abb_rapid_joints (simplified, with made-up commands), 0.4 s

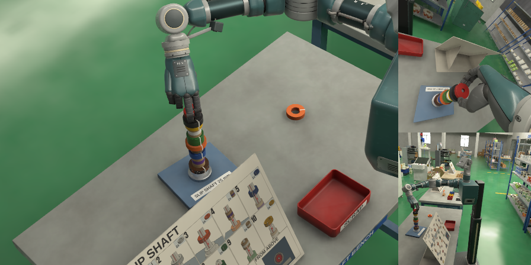R joints 86 18 -84 63 121 -87 -82, 558 34 264, -1 1 -100, -60 80 1, 34, tips 12 23 124, 23 71 125, 6 72 124, -10 43 56, -22 42 51. Torso joints 753. Base. Camera -86 976 1396, 38 -57 -73, -87 -48 -8
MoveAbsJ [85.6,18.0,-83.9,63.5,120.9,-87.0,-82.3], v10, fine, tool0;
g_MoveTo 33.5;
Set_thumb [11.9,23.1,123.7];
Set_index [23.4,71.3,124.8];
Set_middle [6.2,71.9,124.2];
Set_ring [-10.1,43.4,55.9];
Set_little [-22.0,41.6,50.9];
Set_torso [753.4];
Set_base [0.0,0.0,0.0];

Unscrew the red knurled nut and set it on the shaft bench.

MoveAbsJ [89.0,1.2,-89.7,41.8,117.1,-113.9,-127.7], v300, fine, tool0;
g_MoveTo 18.5;
Set_thumb [19.0,51.4,114.7];
Set_index [21.4,57.1,120.8];
Set_middle [6.2,60.5,120.2];
Set_ring [-9.9,43.7,55.4];
Set_little [-21.5,41.0,51.5];
Set_torso [751.7];
